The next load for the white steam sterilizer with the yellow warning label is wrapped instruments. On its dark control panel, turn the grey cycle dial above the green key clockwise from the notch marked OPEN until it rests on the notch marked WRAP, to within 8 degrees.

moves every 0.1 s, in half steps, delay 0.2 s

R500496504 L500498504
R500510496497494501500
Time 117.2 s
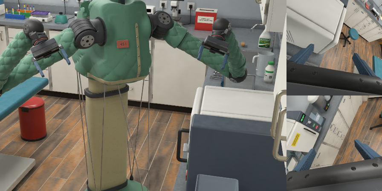C522 R412636658551566445414534461110e312689739 L582639701470564429406467511110e646689818

R501534481495484502493
R514554465490476503500
R534566451482472502494
R552564445474474501500e512524507
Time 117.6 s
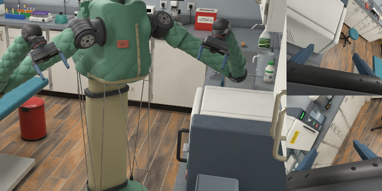C522 R413642653556565449419531451103e313693742 L582639701470564430406467510110e646689818

R564560446470476499494e514518497
R572554447470478499500
R578548449469480496494
R583546449467480496500
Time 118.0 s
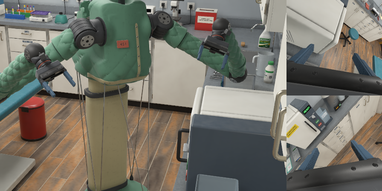C522 R425656641565555448429520432091e316698742 L582639701470564430406467510110e646689818

R584544451467480498495
R585540454467480498500
R589538455465482495495e532514452
R591536454465482495500
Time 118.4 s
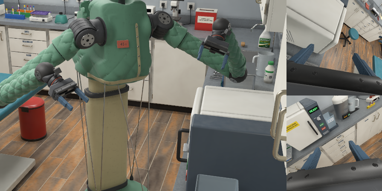C522 R443667629574542448441503419080e321702736 L582639701470564430406467510110e646689818

R593534455465482495496
R594532457465482497500
R592530459465482497497
R593526459465482497500
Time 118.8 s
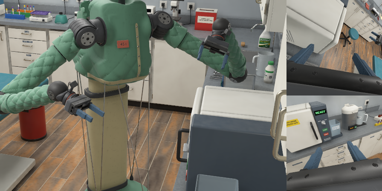C522 R462675619582527450452484414071e329705725 L582639701470564430406467510110e646689818

R592524463467482498500
R591524465467482498500
R593522466467482498500
R592520468466482499500
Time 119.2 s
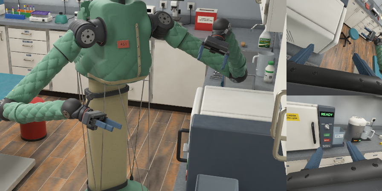C522 R482682610589514456463463414068e340708712 L582639701470564430406467510110e646689818

R594518468464482499500
R596516469463484501500
R595514473467484502500
R591510476469484503500
